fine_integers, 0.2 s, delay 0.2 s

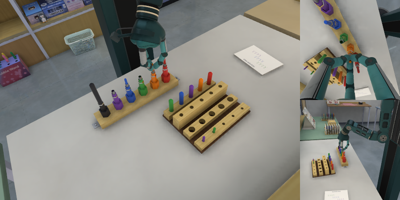R 325 -151 128, 1 0 -100, -47 88 0, 1, tips 0 -8 152, 8 4 151, -8 5 152. Camera 746 -411 546, -56 31 -77, 59 80 -11
32542,-15111,12761,-7571,30425,-24,88,0,-780,15155,752,434,15119,-844,487,15172

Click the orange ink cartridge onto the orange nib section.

32509,-15108,11909,-7574,30432,-17,689,0,739,14298,-1190,-632,13798,1251,-752,13696
